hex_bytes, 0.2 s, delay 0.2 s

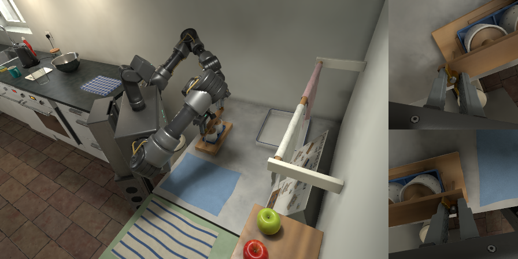R -73 860 963, 0 100 0, -50 0 -87, 15. L 32 860 1151, 1 100 0, -93 1 -36, 18. Base. Camera 1026, -10 66 75, 99 14 0

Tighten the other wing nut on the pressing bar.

8018008007FB7EB929EB97F88088017EE8127BEEDC800800800
